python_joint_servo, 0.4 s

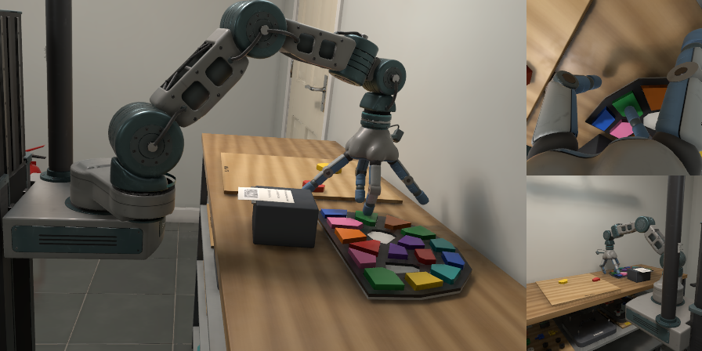R joints 61 -74 35 76 1 70 111, 588 -39 38, 0 0 -100, -14 -99 0, 63, tips 0 -42 158, 124 0 138, 0 41 157, -124 0 138. Torso joints 519. Base. Camera 187 -1038 359, 17 95 -26, 98 -15 9
arm.servo_j([1.064, -1.299, 0.609, 1.318, 0.010, 1.216, 1.941])
arm.gripper.move(0.063)
arm.move_thumb(0.000, -0.042, 0.158)
arm.move_index(0.124, 0.000, 0.138)
arm.move_middle(0.000, 0.041, 0.157)
arm.move_ring(-0.124, 0.000, 0.138)
torso.move(0.519)
base.move(0.000, 0.000, 0.000)

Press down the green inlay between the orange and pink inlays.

arm.servo_j([1.032, -1.318, 0.596, 1.230, -0.006, 1.314, 2.014])
arm.gripper.move(0.064)
arm.move_thumb(0.000, -0.041, 0.157)
arm.move_index(0.123, 0.000, 0.139)
arm.move_middle(0.000, 0.042, 0.158)
arm.move_ring(-0.123, 0.000, 0.139)
